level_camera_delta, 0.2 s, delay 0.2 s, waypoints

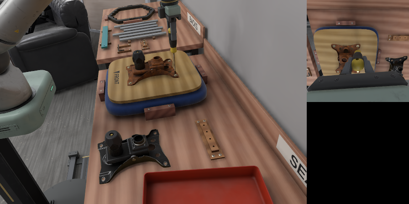R 34 359 941, 0 100 0, 21 0 -98, 31. Base. Camera 624, -7 58 81, 99 11 0

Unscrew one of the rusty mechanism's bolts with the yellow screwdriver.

R500499502500609500491 B500500500
